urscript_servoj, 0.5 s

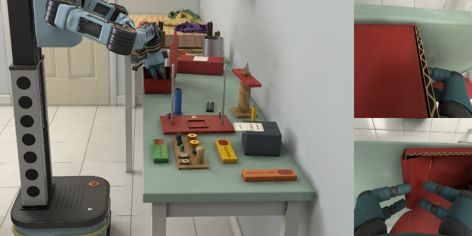R joints 72 35 -87 110 62 -80 -14, 453 -68 58, 23 7 -97, -1 100 7, 19, tips 18 -10 105, 19 25 112, -19 20 109, -19 -20 109. L joints 62 43 -93 117 26 -79 -5, 473 137 9, 56 8 -83, -4 100 7, 3, tips 19 7 108, 19 -12 105, -19 -12 108, -19 8 108. Torso joints 657. Base. Camera 326 -2090 644, 9 93 -35, 100 -9 2
servoj([1.2537, 0.6124, -1.5237, 1.9139, 1.0806, -1.3981, -0.2520]) # right
rq_move(211) # right
set_thumb([0.018, -0.010, 0.105]) # right
set_index([0.019, 0.025, 0.112]) # right
set_middle([-0.019, 0.020, 0.109]) # right
set_ring([-0.019, -0.020, 0.109]) # right
servoj([1.0741, 0.7479, -1.6311, 2.0389, 0.4531, -1.3796, -0.0896]) # left
rq_move(247) # left
set_thumb([0.019, 0.007, 0.108]) # left
set_index([0.019, -0.012, 0.105]) # left
set_middle([-0.019, -0.012, 0.108]) # left
set_ring([-0.019, 0.008, 0.108]) # left
set_torso([0.657])
set_base([0.000, 0.000, 0.0000])

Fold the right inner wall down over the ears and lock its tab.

servoj([1.2495, 0.6221, -1.5128, 1.9159, 1.0897, -1.3869, -0.2658]) # right
rq_move(184) # right
set_thumb([0.019, -0.032, 0.113]) # right
set_index([0.019, 0.019, 0.110]) # right
set_middle([-0.019, 0.019, 0.109]) # right
set_ring([-0.019, -0.018, 0.109]) # right
servoj([1.0761, 0.7526, -1.6275, 2.0422, 0.4558, -1.3788, -0.0933]) # left
rq_move(255) # left
set_thumb([0.019, 0.000, 0.101]) # left
set_index([0.019, -0.004, 0.100]) # left
set_middle([-0.019, 0.000, 0.098]) # left
set_ring([-0.019, -0.005, 0.097]) # left
set_torso([0.655])
set_base([0.000, 0.000, -0.0002])
